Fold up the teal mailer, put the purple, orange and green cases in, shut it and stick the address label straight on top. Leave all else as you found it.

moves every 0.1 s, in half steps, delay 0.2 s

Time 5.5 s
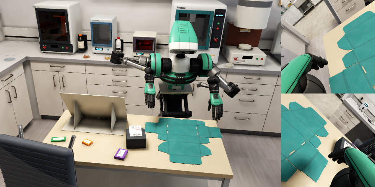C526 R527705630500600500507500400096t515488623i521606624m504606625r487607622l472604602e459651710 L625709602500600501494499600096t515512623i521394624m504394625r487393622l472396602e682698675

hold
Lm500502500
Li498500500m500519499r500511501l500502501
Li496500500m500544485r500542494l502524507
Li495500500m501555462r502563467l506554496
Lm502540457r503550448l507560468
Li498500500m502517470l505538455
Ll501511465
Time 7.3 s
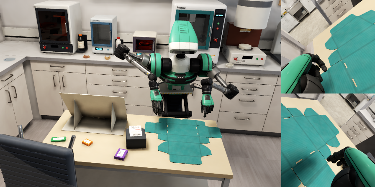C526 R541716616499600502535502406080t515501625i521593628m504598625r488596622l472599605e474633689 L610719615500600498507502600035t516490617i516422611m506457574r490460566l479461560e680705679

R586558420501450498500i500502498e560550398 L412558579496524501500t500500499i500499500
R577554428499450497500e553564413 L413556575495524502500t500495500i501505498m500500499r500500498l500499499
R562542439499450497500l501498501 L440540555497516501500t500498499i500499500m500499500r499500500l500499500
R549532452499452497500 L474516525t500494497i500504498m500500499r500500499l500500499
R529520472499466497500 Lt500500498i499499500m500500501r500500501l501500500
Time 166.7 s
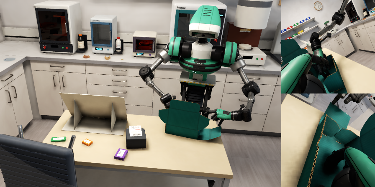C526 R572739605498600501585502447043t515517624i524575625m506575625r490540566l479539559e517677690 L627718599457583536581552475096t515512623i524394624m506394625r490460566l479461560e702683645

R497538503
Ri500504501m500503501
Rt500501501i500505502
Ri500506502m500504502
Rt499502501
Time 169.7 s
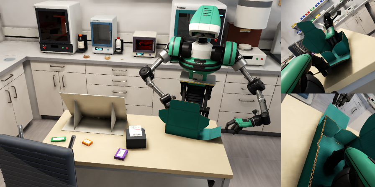C526 R572739605500600499585500447042t516519624i523575625m506576625r490540566l479539559e517678690 L655731583453588506588547496042t515482624i524424625m507425625r490460566l479461560e715681654

L491518497496492499500
L493514495498494499500
Ri502514501 L498506495
hold
hold
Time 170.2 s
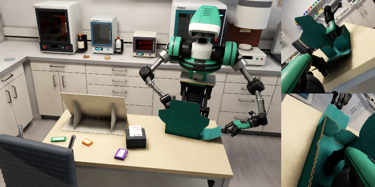C526 R572739605500600499585500447042t516519624i523575625m507576625r490540566l479539559e517678690 L653735583454589500589546500042t515482624i524424625m507425625r490460566l479461560e716683656

Rt496498499
hold
Rt496498500 L500504494
Rt501500500m499506502 L499506491
hold
Rt503501500
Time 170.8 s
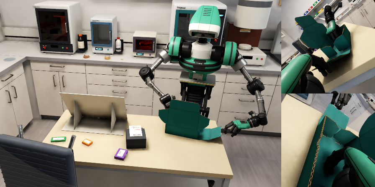C526 R572739605501600499585499447044t512517624i524575625m507576625r490540566l479539559e517678691 L653735583454589500589546501042t515482624i524424625m507425625r490460566l479461560e715683656

Rt503501501i502514501
R499534504t503501501
Rt503501501 L492500497
Rt504500501i501514501m499504502 L470494506
L448486513499502502500
L448474513500504506500
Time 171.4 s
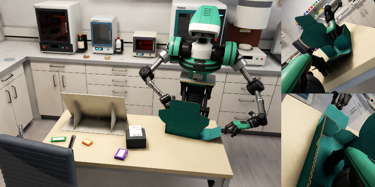C526 R572739605500600499585499447044t513518624i524576625m506577625r490540566l479539559e517677690 L652735583454589500589546500042t515482624i524424625m507425625r490460566l479461560e715683656

Rm500503502 L456464510500506511500
Rt504500500i500515501 L461462507502508511500
Rt505500500 L459464507502508511500
Rm500502502 L460470505500508511500i501498500
Rt503501500 L462478505499508508500
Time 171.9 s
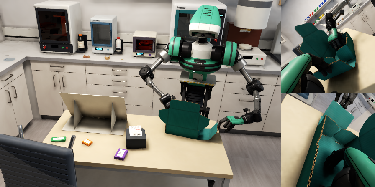C526 R572739605500600499585499448044t515518625i524576626m506577626r490540566l479539559e517677690 L640726587448585502585552497042t515482624i523425625m507425625r490460566l479461560e714685657

Ri500514500 L464482506500508506500e491500490
L457484506502510507500
Rt501501500i500513500m501502501 L442484507501514509500
Ri500511500 L428484510501520509500i500501500m500499501
Rt500501499 L421484512501524509500
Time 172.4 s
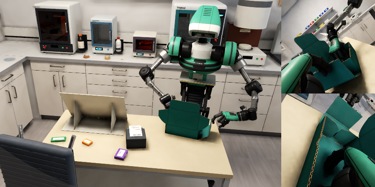C526 R572739605500600499585499448045t517517625i524578626m506577626r490540566l479539559e517678690 L630719590442581507581558490042t515482624i524424625m506425625r490460566l479461560e709686654

Ri500509500 L419488513500522506500
Ri500509500m500501501 L422504515493512502500m500501500
Rt499505500i500501500m500498500 L433516516487502495500
Rt499510499i499496500m500495499r500500497l500500498 L454524515485496488500
Rt499516498i499492499m500492498 L473526511483494483500e514500507
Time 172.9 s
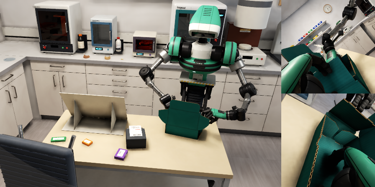C526 R572739605501600499585499447046t517517624i524579625m506576625r490540566l479539559e517678690 L610717594440579513575562476042t515482624i524425625m506424626r490460566l479461560e698688649

Rt500518497r500500497l500500497 L480526508481492481500e521496506
Rt500513498m500497499r500500497 L482526508482492479500e518494504
R493534508t500502500m500502501l501501498 L485524507483494475500
R490534509t499494501i500497501m500503501r500500497l501501498 L488520504482496472500i500499501
R490536509t499491502i500498501m500504501r500500497l500501498 L489518502481496470500
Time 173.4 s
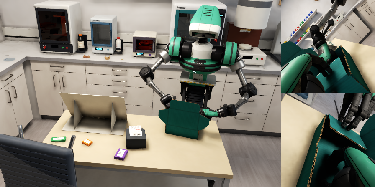C526 R574739604501600499585499447025t516532622i523575624m506569623r490540562l479540556e518678690 L604723597453588498585545472042t515482624i524425625m506424626r490460566l479461560e701687650

Rt499490502i500499501m500504501r499501498 L489516500482496472500
R488538509t499490502m500504501 L492510497489498483500
Ri500500501r500501501l500499501 L497506497i500501500
Rt499490502r500500502l500499502
Rt499489502r500500503l501499503 Li500502499
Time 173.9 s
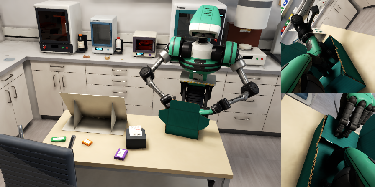C526 R574739604501600499585498447028t516530622i523575624m506571624r490541559l478541554e518678690 L603727598471595485593523470043t515482624i524423626m506424626r490460566l479461560e702685648

Rm500504501r500500503
Rl501500502 L498504495501500498500t500496500m500505500
Rr500500502 L499510496498500493500t500495500m500506500
Rl500500501 L499514496493500489500t500499500i500500501m500506500
L499518496492500487500t500497499i500501500m500502499r500500499
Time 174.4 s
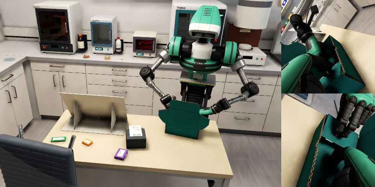C526 R573739604501600499585499447030t516529622i523575624m506572624r490541563l479540557e518678690 L603727598472595485593523470040t515481624i524424625m507426626r490460566l479461560e702685647

Rl500500501 L500518494492498487500t500494499i500503500m500502499r500500498l500500498
L500518494494498487500m500501499r500500497l501500497
L499516496494500487500r500500497
Rr500499501 L499514496495500490500t500495499i500504499m500504499r500500497l501499498
L499514496498500493500l500499498
